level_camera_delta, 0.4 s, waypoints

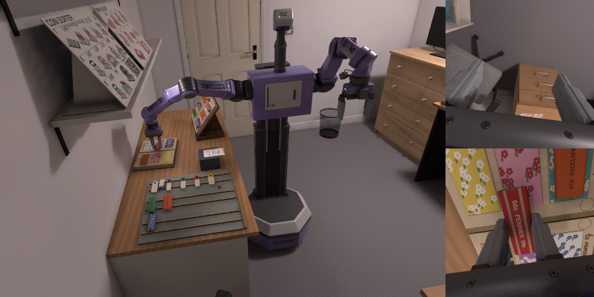R -460 807 1460, 1 100 0, -100 1 -8, 33. L 473 474 1001, 0 100 0, 99 0 10, 94. Base. Camera 884, -4 51 86, 100 8 0

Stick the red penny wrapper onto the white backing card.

R437505576500502500498 L500500500 B500500500
